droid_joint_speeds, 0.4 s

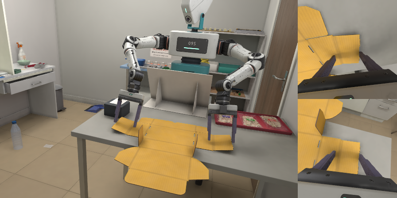R joints 91 27 -123 64 83 -46 -135, 673 -254 31, 41 -7 -91, 3 -100 9, 98. L joints 82 29 -106 69 67 -57 -128, 659 234 31, 40 9 -91, -4 100 9, 98. Torso joints 388. Base. Camera 1628 119 531, -91 -24 -33, -28 96 6

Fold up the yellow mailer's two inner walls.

[0.14, 0.05, 0.16, 0.14, 0.12, -0.14, -0.02, 0.25, 0.12, 0.02, 0.14, 0.11, 0.14, -0.13, -0.01, 0.25, -0.001, 0.000, 0.000, 0.000]
